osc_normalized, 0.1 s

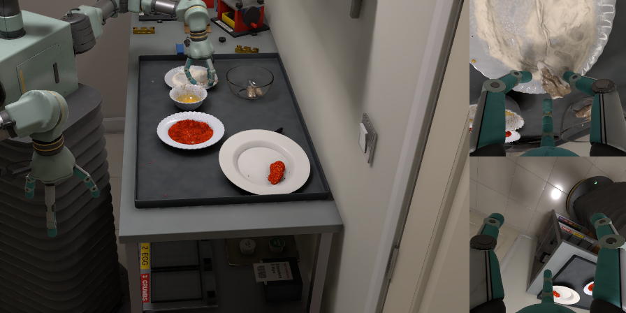R 415 -320 230, 0 0 -100, -50 86 0, 142, tips 0 -82 147, 71 41 147, -71 41 147. L 244 625 39, 18 -5 -98, -2 100 -6, 58, tips 0 37 147, 32 -19 146, -32 -19 146. Base. Camera 1189 -1066 1108, -35 73 -59, 89 46 3

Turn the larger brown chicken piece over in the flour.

[0.004, 0.000, -0.001, 0.000, 0.000, 0.000, -1.00, 0.000, 0.000, 0.000, 0.000, 0.000, 0.000, 0.000, 0.000, 0.000, 0.004, 0.002, -0.005, 0.000, 0.003, 0.004, 0.31, 0.000, 0.000, 0.000, 0.000, 0.000, 0.000, 0.000, 0.000, 0.000, 0.000, 0.000, 0.000]
